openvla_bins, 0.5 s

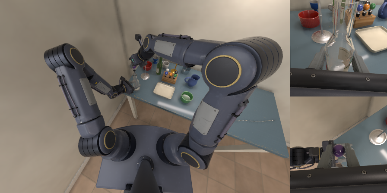R -70 -197 609, -48 12 87, 76 -45 48, 27. L -67 -105 781, 70 -34 62, 65 66 -37, 51. Base. Camera 706, 0 -49 -87

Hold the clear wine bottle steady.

128 142 154 128 128 128 39 128 128 128 128 128 128 97 128 128 128
